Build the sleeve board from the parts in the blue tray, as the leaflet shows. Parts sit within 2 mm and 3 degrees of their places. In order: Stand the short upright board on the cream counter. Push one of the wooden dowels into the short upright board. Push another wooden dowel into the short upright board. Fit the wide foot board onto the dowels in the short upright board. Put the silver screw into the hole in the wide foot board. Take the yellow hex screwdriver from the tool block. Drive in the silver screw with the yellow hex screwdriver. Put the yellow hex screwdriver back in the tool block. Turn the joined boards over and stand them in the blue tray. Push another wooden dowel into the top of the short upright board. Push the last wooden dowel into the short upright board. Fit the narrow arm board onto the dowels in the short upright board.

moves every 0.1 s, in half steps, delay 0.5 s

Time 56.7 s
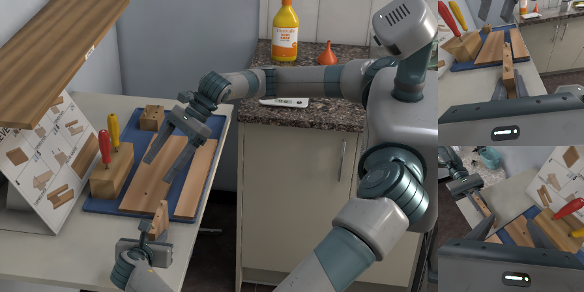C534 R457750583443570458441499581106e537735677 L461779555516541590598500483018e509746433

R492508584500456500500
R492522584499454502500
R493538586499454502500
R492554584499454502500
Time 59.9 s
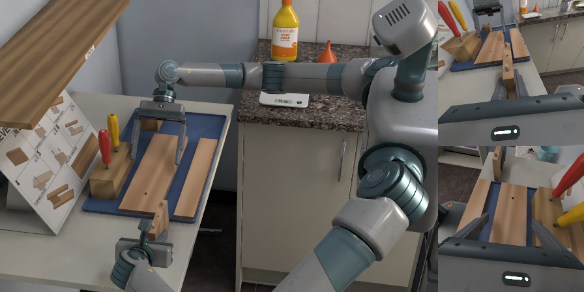C534 R452772624487571430402499518122e545734684 L461779556516541590598500483018e509746433

R503524499
R503516499
hold
hold
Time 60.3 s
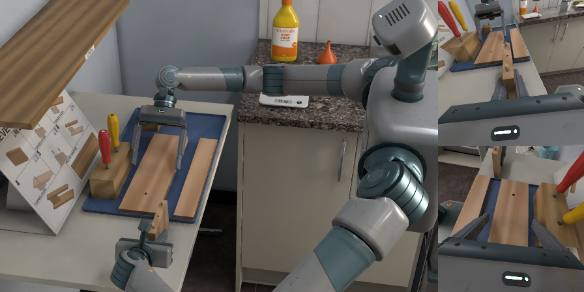C534 R452777624487571430402500518122e545736683 L461779556516541590599500483018e508746433

R500498500500500500460
R500498500500500500460
R501498498500500500460
R501498498500500500490
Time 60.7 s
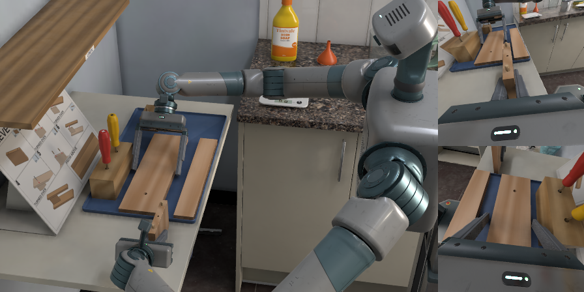C534 R452782624487571430402500518122e546738683 L461779556516541590598500483018e509746433

R501498498500500500490
R503498499500500500490
hold
hold
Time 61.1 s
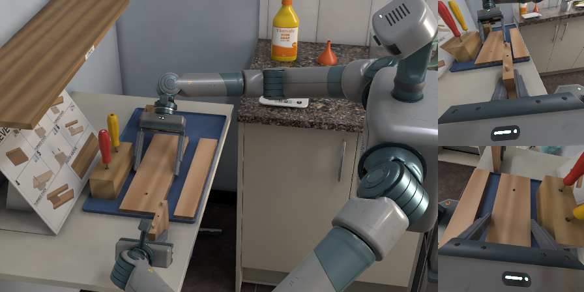C534 R452782624487571430402500518110e546739682 L461779556516541590598500483018e509746433

hold
hold
R503480499
R503458499
R508426498
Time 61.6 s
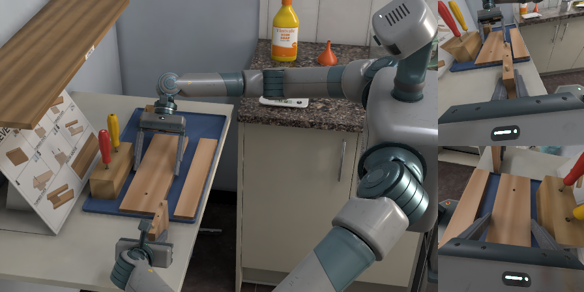C534 R452782624487571430402500518110e546739682 L461779556516541590598500483018e508746433

R515400495
R525384489
R530380476
R532400449
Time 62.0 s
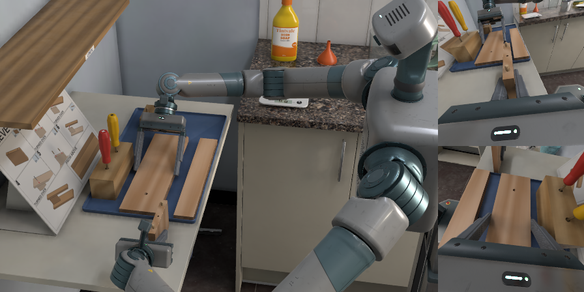C534 R452782624487571430402500518110e546739683 L461779556516541590598500483018e508746433

R532426419
R531454393500498500500
R529470373
R529480364
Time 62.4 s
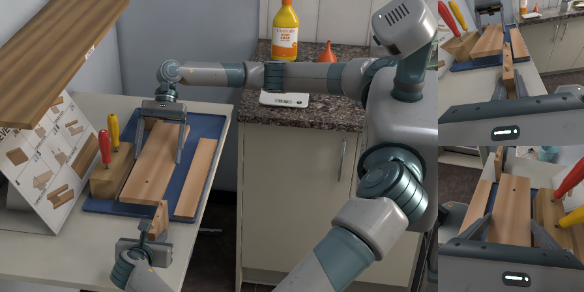C534 R454769623487571431402500518110e546733686 L460779556516541590598500483018e508746433

R529486361
R526492374
R523498390
R518508422
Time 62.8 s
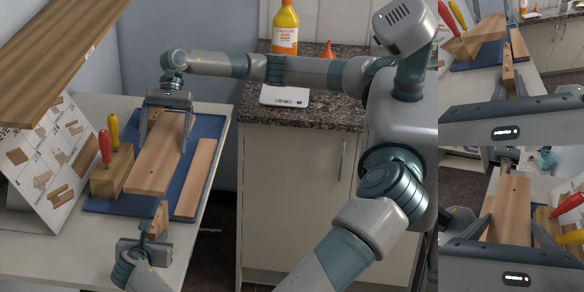C534 R459756612487571431402499519110e545729687 L461779556516541590598500483018e509746433

R513514454
R508512479
hold
hold
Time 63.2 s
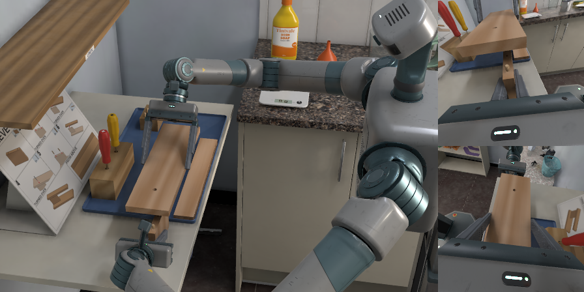C534 R463754590487572431402499518110e540731681 L461779556516541590598500483018e508746433

hold
hold
hold
hold
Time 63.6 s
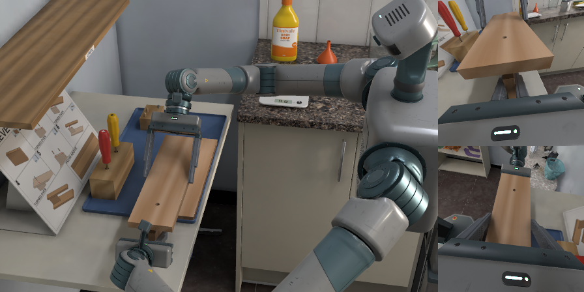C534 R465756580487571431402500518110e537733678 L461779556516541590598500483018e508746433

hold
R502498501
R500502500
R500506500
R500508500
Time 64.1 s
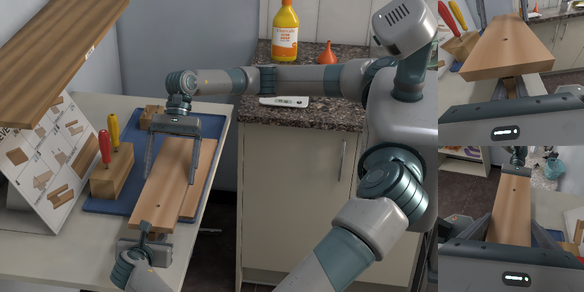C534 R465756580487571431402500518110e537733677 L461779556516541590598500483018e509746433

R502506501
R502504501
hold
hold
hold
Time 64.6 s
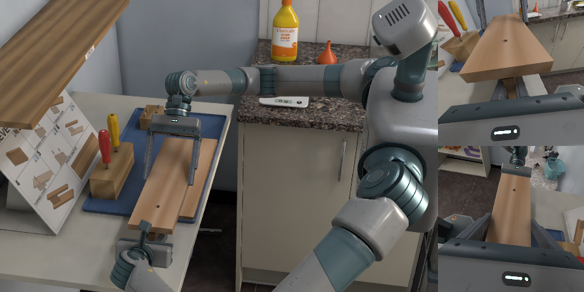C534 R465757580487571431402500518110e537734677 L461779555516541590598500483018e508746433

hold
L504504498
L503502495500500500514
R502496501502500501500 L501496487
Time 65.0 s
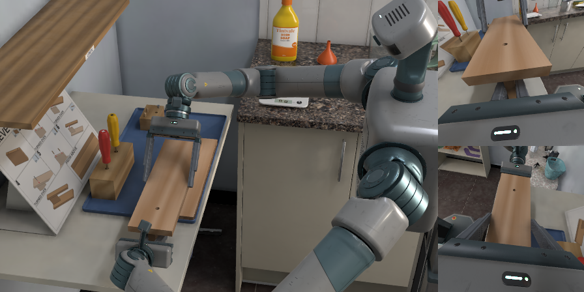C534 R465759580487571431402500518110e538735677 L461779556516541590598500483018e508746433

L499486474500500500504
L493470452
L490460431
L485450412
L484442405497498501489
L486430413493496500500
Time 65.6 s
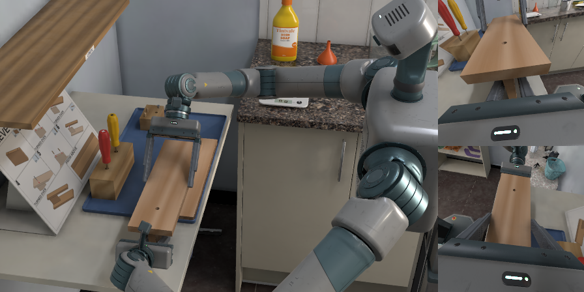C534 R465759580487571430402500517110e538735677 L461780555516541590598500483032e509746433

L491416429487492502478
L496404460480488502500
L500400488473484503491
L505416524467482504500
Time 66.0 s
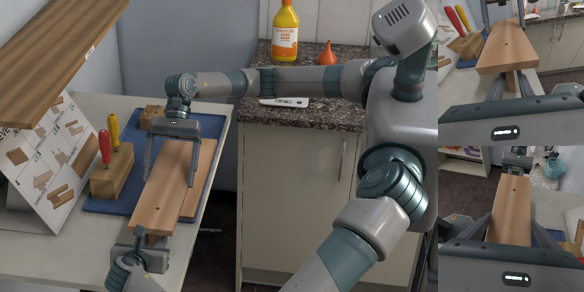C534 R465759580487571431402499517110e538735677 L459774545516542590598500483034e511742427

L511436553467482504500
L515464576471484502500
L518486592478488501500e440470558
L519502590487492502500
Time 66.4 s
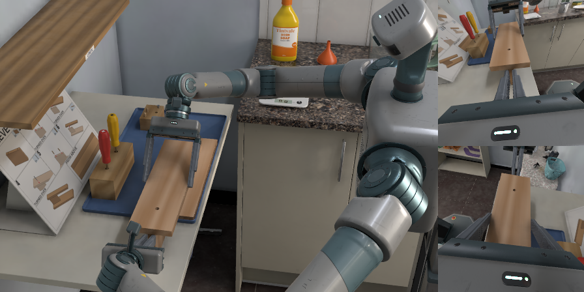C534 R465759580487571431402499518110e538735677 L456762532512547587599500487009e514732418

L519510578
R503498502 L513514552497498501500
R503500502 L508518526
R503504502 L506524510
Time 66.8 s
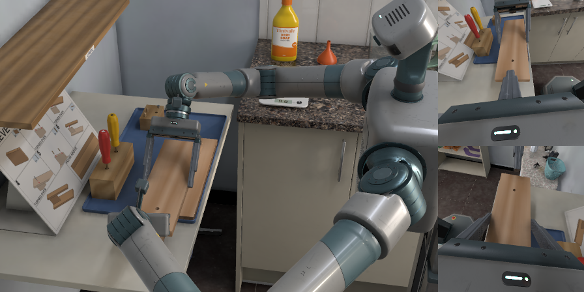C534 R465759580487571431402499518110e538735677 L457751539503562578600500496000e508721420

R503506502 L503532502
R503508502 L502536501
R502508501 L503540499
L503548499
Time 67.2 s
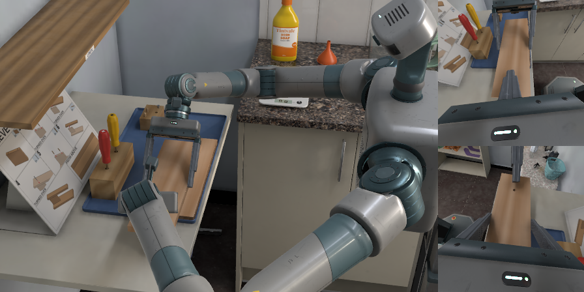C534 R465759580487571431402499517110e538735677 L460752552500567575600500500000e501720428

R502502501501500498500 L504554498
L504552498
hold
hold
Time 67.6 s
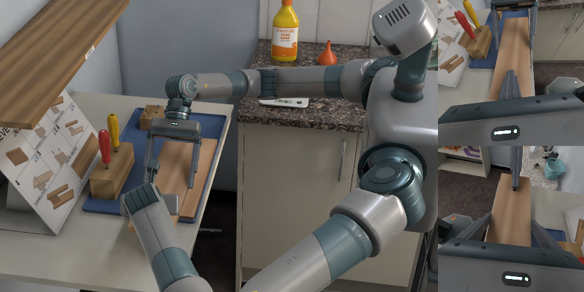C534 R465759580487571430402499517110e538735677 L460755553500566575600500500000e501722429

L505528496
L503506490
L501482475
L495460453494502499510
